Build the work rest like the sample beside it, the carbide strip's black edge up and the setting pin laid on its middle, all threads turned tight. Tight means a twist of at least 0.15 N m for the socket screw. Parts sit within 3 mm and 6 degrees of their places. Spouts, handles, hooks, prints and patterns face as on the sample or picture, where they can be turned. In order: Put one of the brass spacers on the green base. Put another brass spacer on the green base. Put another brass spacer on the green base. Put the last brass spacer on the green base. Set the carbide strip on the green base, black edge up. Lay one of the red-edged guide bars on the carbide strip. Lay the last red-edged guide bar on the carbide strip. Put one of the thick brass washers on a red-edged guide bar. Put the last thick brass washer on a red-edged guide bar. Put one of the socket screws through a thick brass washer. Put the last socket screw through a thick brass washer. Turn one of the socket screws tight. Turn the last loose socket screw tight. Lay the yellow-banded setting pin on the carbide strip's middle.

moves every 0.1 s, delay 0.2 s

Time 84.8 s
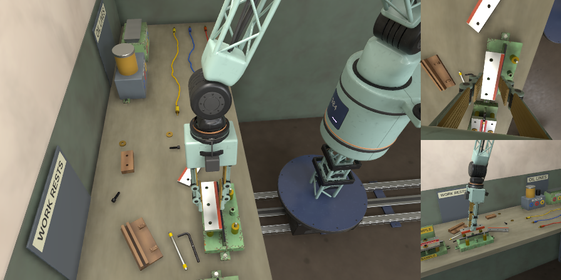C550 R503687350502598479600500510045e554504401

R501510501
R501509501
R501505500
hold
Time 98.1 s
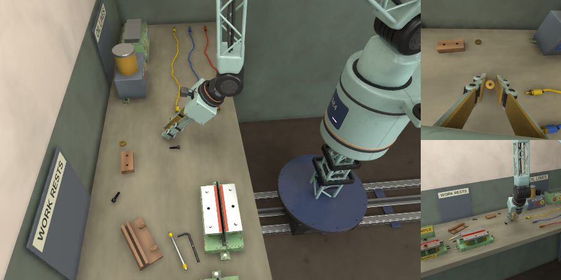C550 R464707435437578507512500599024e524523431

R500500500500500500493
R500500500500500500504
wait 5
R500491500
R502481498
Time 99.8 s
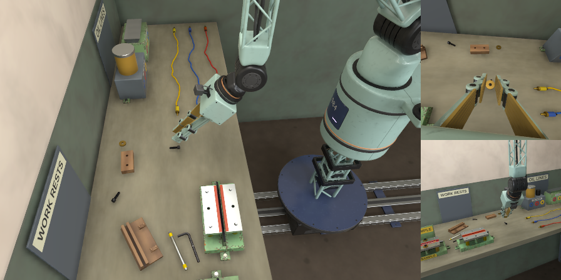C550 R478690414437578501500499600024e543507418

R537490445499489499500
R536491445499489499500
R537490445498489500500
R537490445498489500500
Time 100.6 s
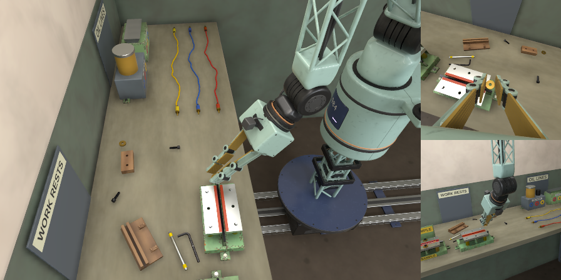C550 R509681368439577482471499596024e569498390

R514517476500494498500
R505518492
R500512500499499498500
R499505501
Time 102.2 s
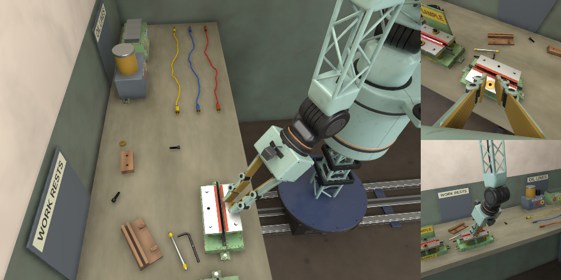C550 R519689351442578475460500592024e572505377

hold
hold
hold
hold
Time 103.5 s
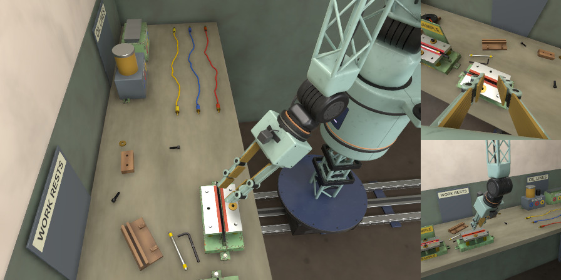C550 R512678360441577476464501593038e573496390

R448507538500507500500
R449506538500506501500
R449507538500505501500
R449506539500505501500
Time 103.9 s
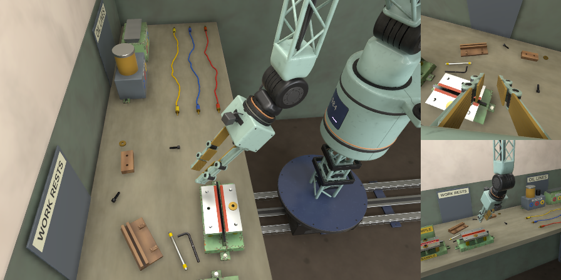C550 R493681373440578480472503596038e562498400

R449506538500504501500
R450507538500504502500
R450507538500504503500
R449507538
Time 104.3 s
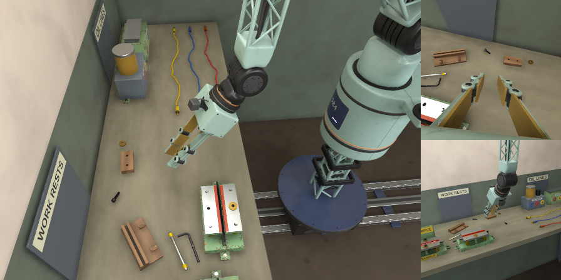C550 R469684392439578484478503597038e546503417

R449507538501503502500
R449506538501503503500
R450507536501503504500
R448509537501503504500
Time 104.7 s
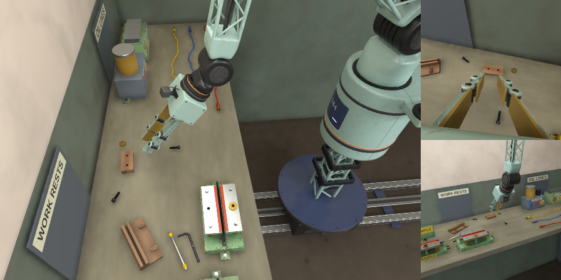C550 R448687408437577486481502598038e536510430

R450512535
R460521526
R471530516
R483529505501501501500
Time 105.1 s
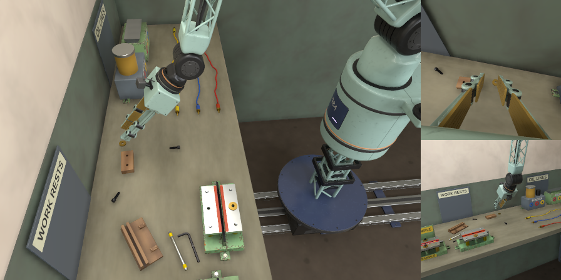C550 R428692423435575488483501599038e525519440

R492522500501500501500
R498511498501500501500
hold
hold
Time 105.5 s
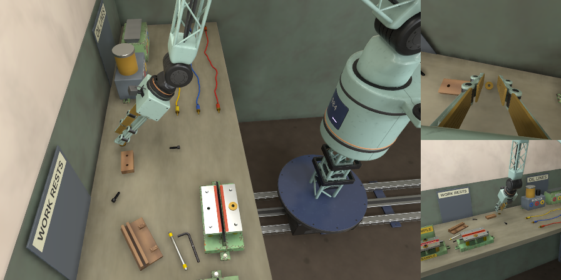C550 R423701424435575488483501599038e520527441

R501501499
hold
hold
hold
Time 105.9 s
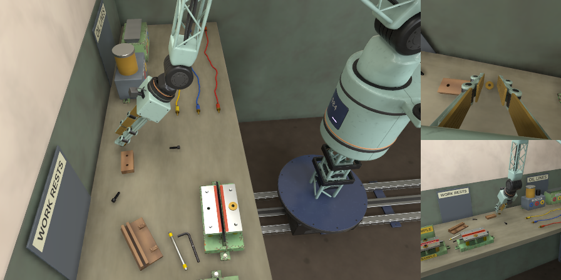C550 R423702424435575489483500599038e519528440

R500500499
hold
hold
hold
R499506500
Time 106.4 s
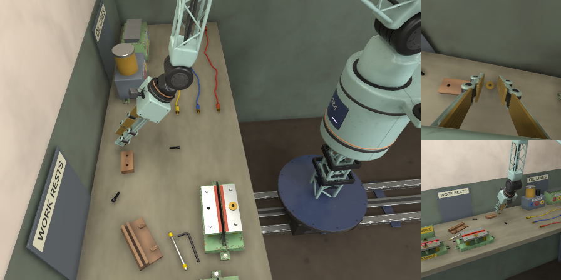C550 R423702424435575489484500599038e519528440

R498511500
R497513500
R498509499
R499504499
hold
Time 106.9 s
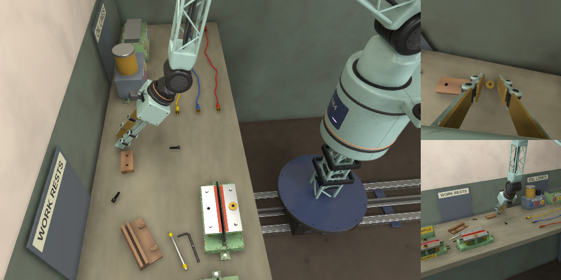C550 R422706424435575489483500599038e517532440

R500501500500500500490
R500501500500500500480
hold
hold
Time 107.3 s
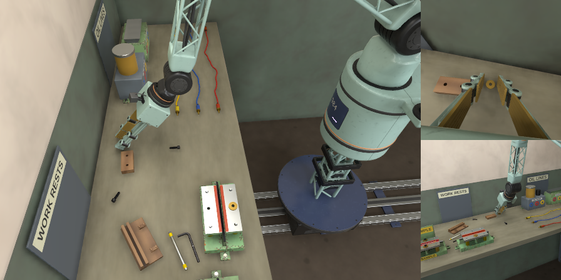C550 R422707424435575489483500599037e517532440

hold
hold
R499500500500500500493
R499500500500500500504
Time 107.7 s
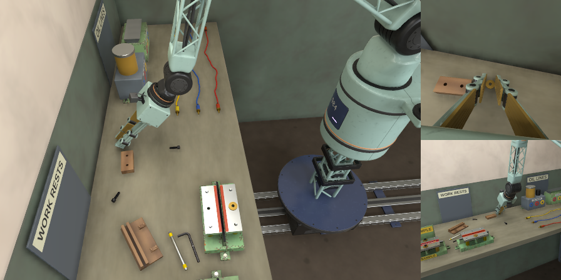C550 R422707424435575489484500599024e517532440

hold
hold
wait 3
R500491500
R502481499
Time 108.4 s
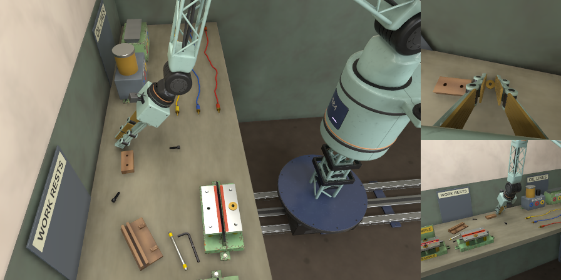C550 R422707424435575489484500599024e516532440

R511469491500500500500
R522464480500499500500
R534470468500498500500
R543480460499498499500
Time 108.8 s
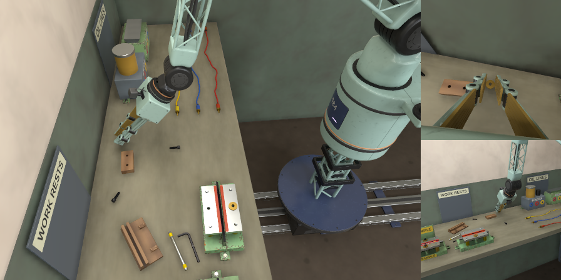C550 R424700422435575489483500599024e521526439

R547488456499498498500
R548489456499497498500
R548489455
R548489455499497499500
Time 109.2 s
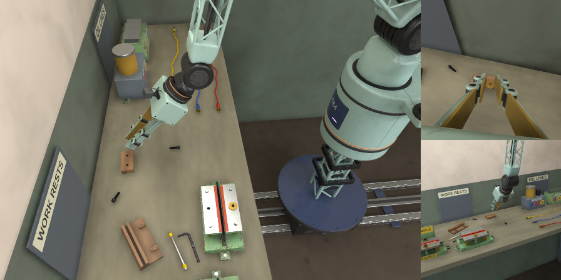C550 R443689405435575486481501598024e534513425

R548489455499497499500
R548490456499496499500
R548490455500496499500
R548489455500496500500
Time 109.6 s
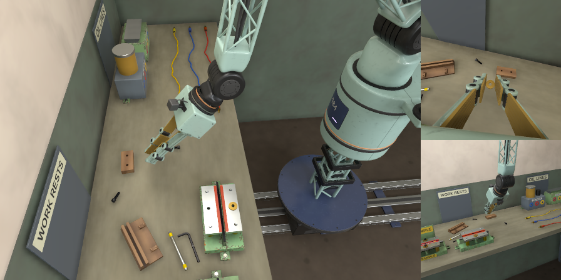C550 R460684389435575484478502598024e543507415

R548489455499495501500
R548489456499495501500
R548490455499494500500
R546494457500494500500
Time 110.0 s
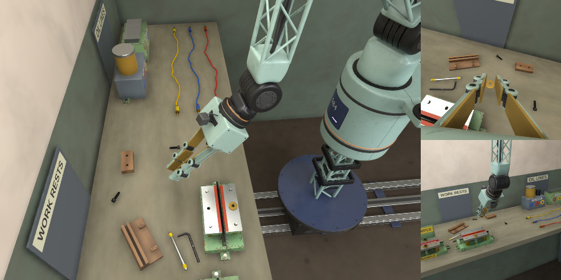C550 R483679368435574480472502596024e560501397

R537508465501495499500
R526522474501496498500
R513527486501498498500
R504522495501499498500
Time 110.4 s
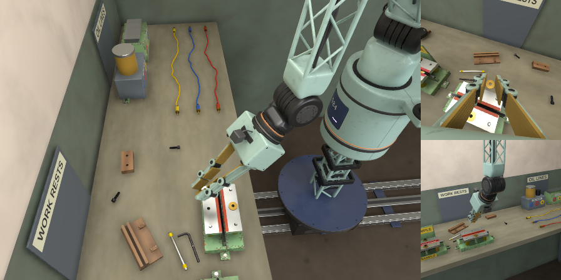C550 R499678353436573477467501594024e569500388

R500511500
R500504501
hold
hold
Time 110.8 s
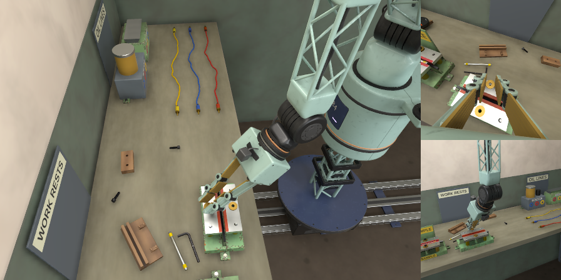C550 R502687349438575477465500594024e567506381

R500502500
R501504500
R501506500
R500506500
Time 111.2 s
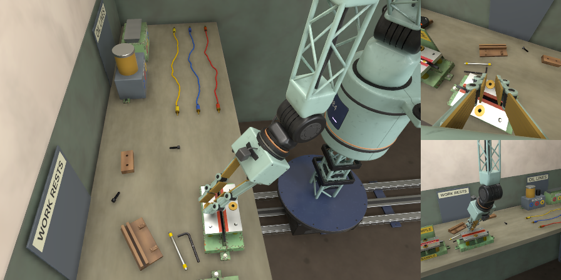C550 R502687350438575477465500594024e567507381

hold
hold
hold
hold
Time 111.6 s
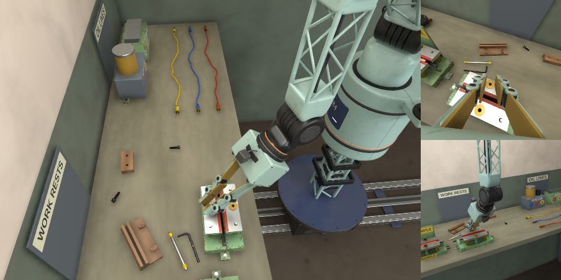C550 R502689349438575477465500594024e565508380

R500500500500500500513
hold
hold
hold
R501499500
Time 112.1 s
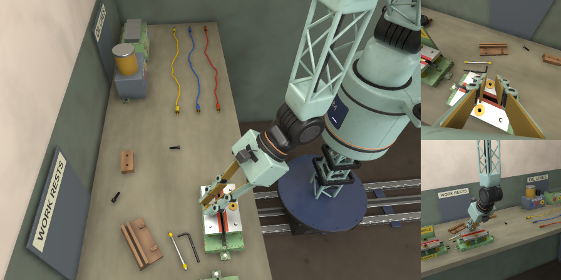C550 R502689350438575477465500594035e566508380

R502492501
R502484505500500500486
R497483522499503502500
R490489540499505503500
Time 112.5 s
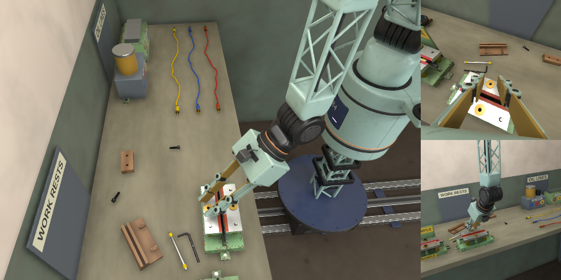C550 R503687350438575477465500594038e567505382

R483500553499507505500
R479507559500509506500
R478512560500509507500
R477513561500510507500
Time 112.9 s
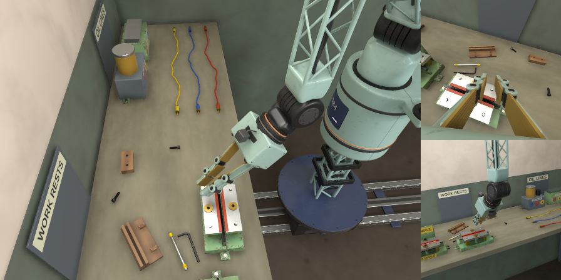C550 R498684367433572480472500596024e559506390

R477513562499510508500
R478513561499510509500
R478513561500510509500
R478514558500510508500
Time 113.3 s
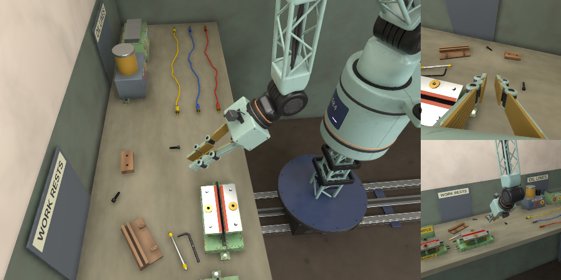C550 R489689393425565488484500599024e541518399

R479520549500509507500
R482525538500508505500
R487525520
R492519507500503502500
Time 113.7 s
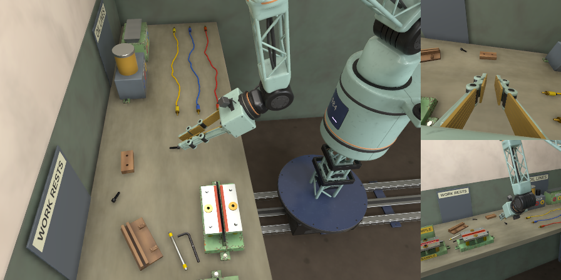C550 R481694413419559495494500600024e528529407

R497511501
hold
hold
hold
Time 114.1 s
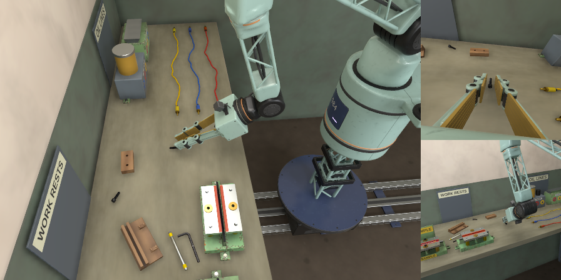C550 R477702418417556498499501600024e521540408

R498506500500500501500
R497510500
R497512500
R498509500500500501500
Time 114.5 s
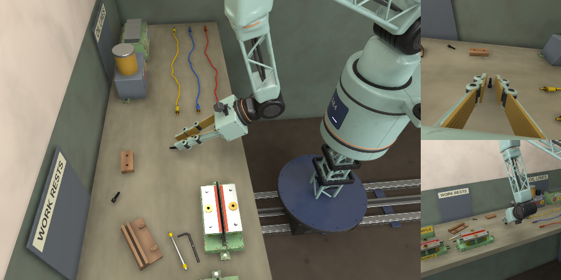C550 R477704418417556499499500600024e519543408

R499506500
hold
hold
R500500500500500500484
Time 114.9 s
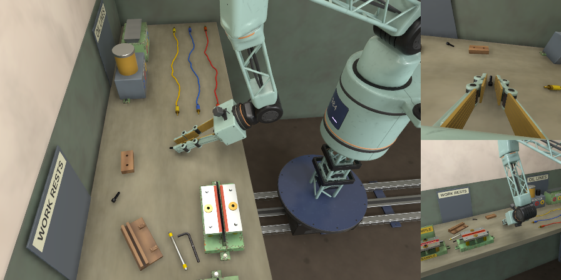C550 R476707418416555499499500600024e517547407

hold
hold
hold
hold
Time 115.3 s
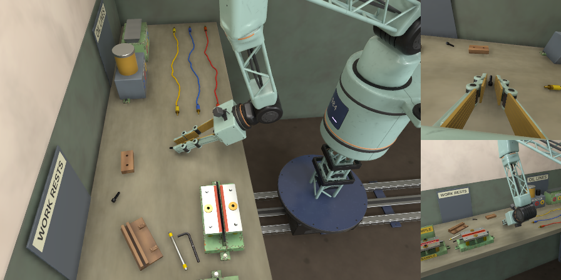C550 R476707418416555499499500600020e517547407

hold
hold
R500500500500500500495
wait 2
R500489499
R501478496500500499500
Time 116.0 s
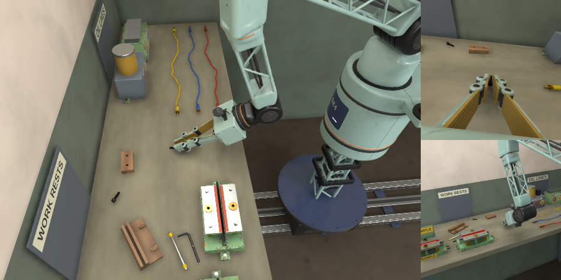C550 R476707418416555499499500600012e518547407

R508472483496504495500
R514473467492508491500
R517477457489512487500
R517482456486515484500
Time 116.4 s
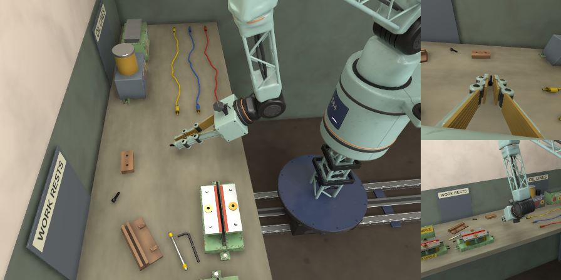C550 R479697411419559499504507600012e529531403

R516485459484516483500
R514487463483517483500
R512489468483517483500
R511490471483516484500
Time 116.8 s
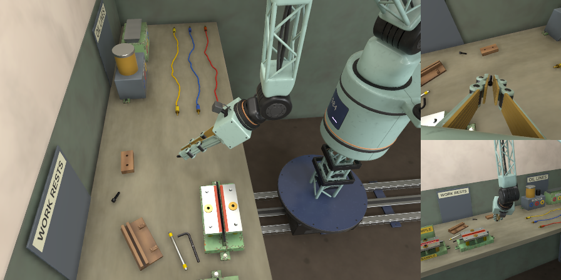C550 R485691396431572503527522594012e546514397

R510490473483516484500
R509490475482516484500
R508491476482516484500
R507491477482516484500
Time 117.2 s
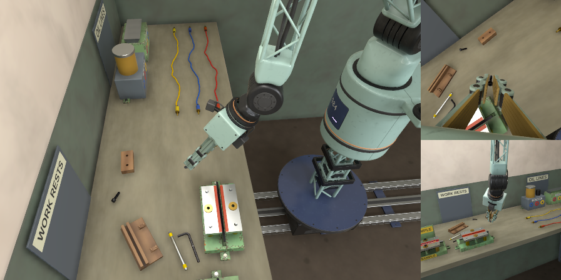C550 R490687383451587498558534574012e559499402

R507491476483516483500
R507492476483515482500
R506491475483515482500
R506489474483514482500
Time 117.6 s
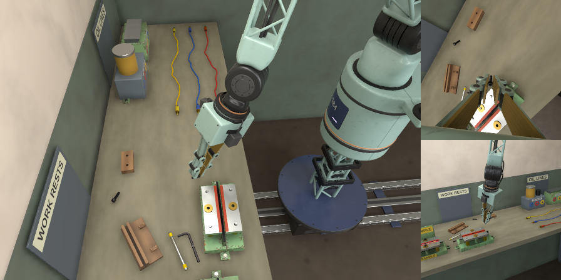C550 R494684373470594486581533548012e560496408

R507488473483514481500
R507489471483513481500
R508494472484511481500
R508499473486510483500
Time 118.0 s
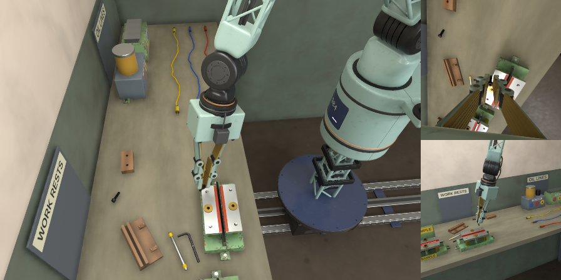C550 R498680361490595470596518524012e557496413

R505506482489507486500
R502511493493505491500
R498509501496503495500
R499506502
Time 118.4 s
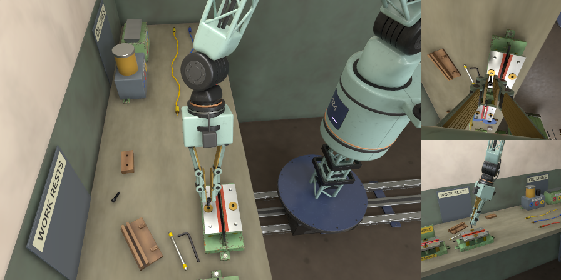C550 R501681353504590457599501511012e550501414

hold
hold
hold
hold
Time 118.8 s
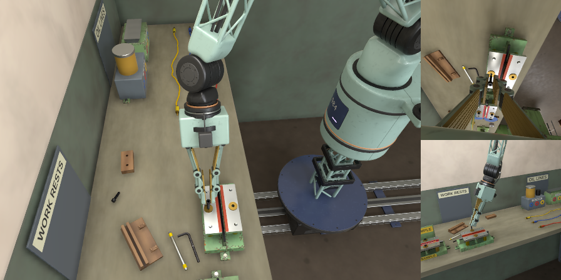C550 R501682353505589455599500510012e548503415

R500503501
R500506501
R500509501
R500511501
R500513500
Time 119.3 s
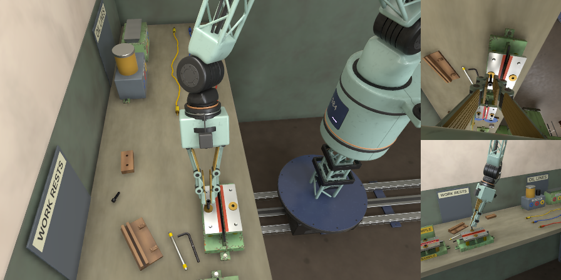C550 R501684354505589456599500510012e546504414

R500512500
R500507500
hold
hold
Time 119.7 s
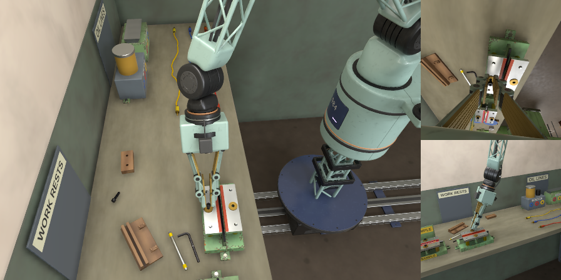C550 R501689354505589456599499510012e544507413

hold
R500500500500500500510
hold
hold
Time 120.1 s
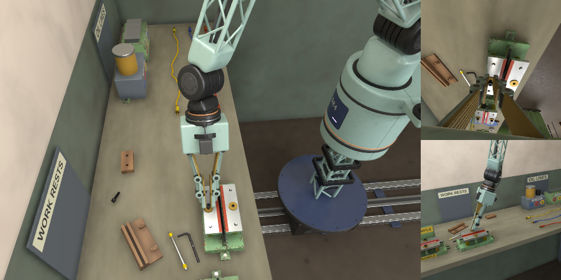C550 R501689354505589456599500510012e544507413

hold
R500496501
R500489502
R491484504500501500500
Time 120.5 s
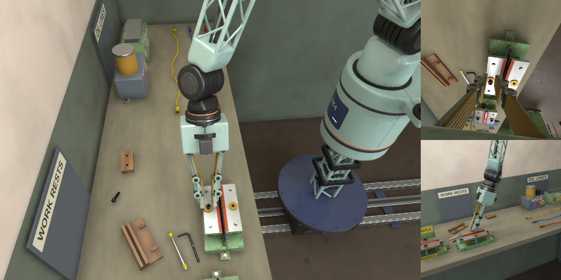C550 R501689354505589456599500510022e544507413

R475483506500504501500
R459491507501506500503
R449500507501507498503
R443509506502508498503
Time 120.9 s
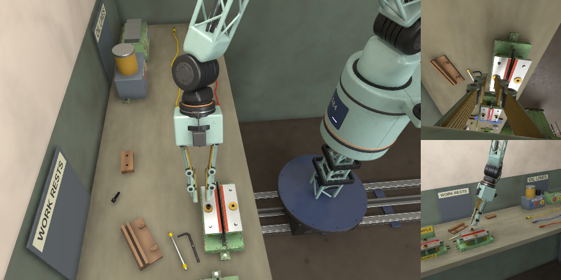C550 R491682356502590456600500505022e545505417

R441510507503509498500
R442509506505509499500
R441510505506509500500
R441510504506510501500
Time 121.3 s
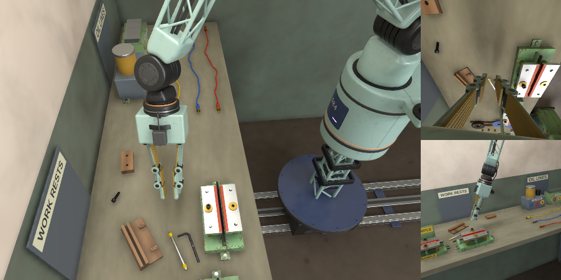C550 R467686360502592460600495494025e534516419

R442510504506511502500
R442511505507511503500
R442512504507510504500
R449516503506509505500
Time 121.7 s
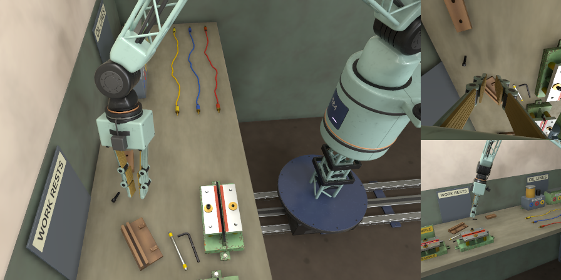C550 R446690362500595468598494481025e527525418

R461522501505508504500
R476524499504506503500
R489521497
R498514497501501502500
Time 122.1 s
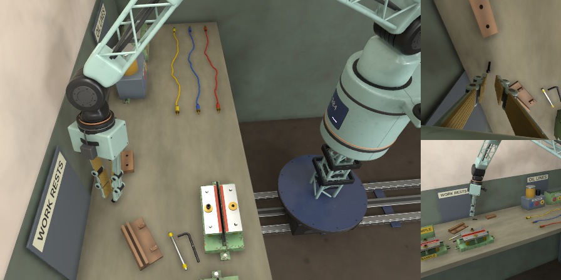C550 R426699364495597477595498469025e517543414

hold
hold
hold
hold
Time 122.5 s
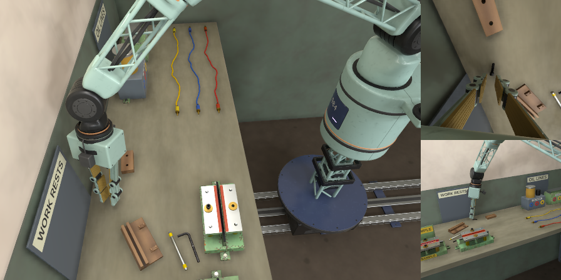C550 R425702363494597478595499468025e516545413

R500506499500500501500
R500511499
R501513499
R500510499
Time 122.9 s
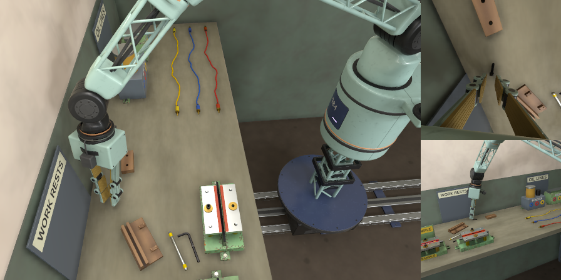C550 R425703363493597478595500468025e516545413

R500505500
hold
R500499500500500500482
hold
